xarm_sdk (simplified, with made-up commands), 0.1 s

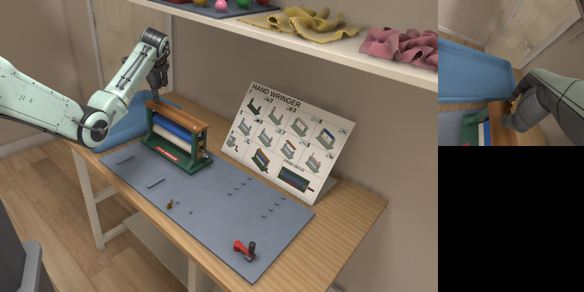R 617 -437 210, -2 -5 -100, 99 -17 -1, 21, tips 20 28 149, 20 84 150, 8 52 90, -13 48 79. Base. Camera -455 -267 713, 77 -32 -56, -34 -94 6
arm.set_servo_cartesian([617.1, -436.6, 209.9, -179.5, 3.2, 80.3])
arm.set_gripper_position(157)
arm.move_thumb(19.5, 27.6, 148.8)
arm.move_index(19.8, 83.5, 149.6)
arm.move_middle(8.2, 52.4, 89.7)
arm.move_ring(-13.2, 48.3, 79.5)
base.move(0.0, 0.0, 0.0)

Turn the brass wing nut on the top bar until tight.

arm.set_servo_cartesian([610.5, -449.8, 209.7, -180.0, 3.1, 78.2])
arm.set_gripper_position(175)
arm.move_thumb(19.4, 27.5, 148.7)
arm.move_index(18.3, 87.9, 150.3)
arm.move_middle(8.2, 52.3, 89.7)
arm.move_ring(-13.2, 48.3, 79.6)
